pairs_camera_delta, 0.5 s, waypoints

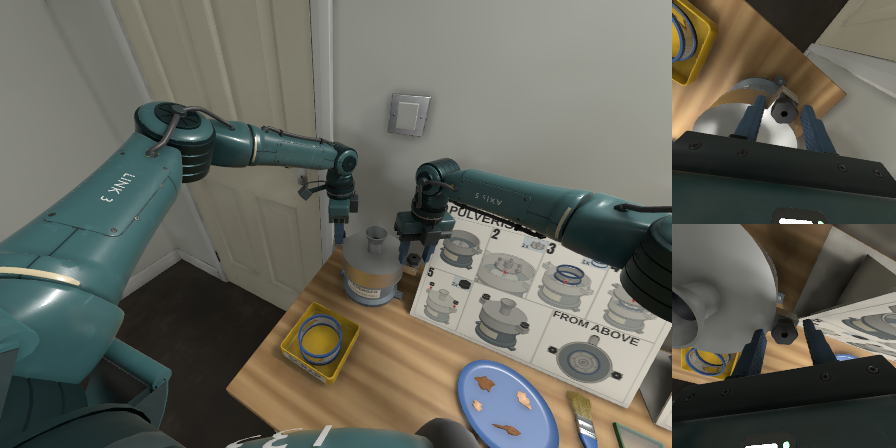R 186 79 568, -1 80 61, 99 -6 9, 48. L 10 24 647, 0 80 60, 6 -60 80, 46. Base. Camera 564, 0 -80 -60

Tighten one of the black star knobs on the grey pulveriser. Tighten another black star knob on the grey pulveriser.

R: position x=+1 y=+0 z=+0 rotation rx=+0.0 ry=+9.5 rz=+7.2 grip=-48 | L: position x=+1 y=+0 z=+0 rotation rx=+0.0 ry=+9.6 rz=+7.2 grip=-46 | base forward=+0 left=+0 turn_left=+0.0
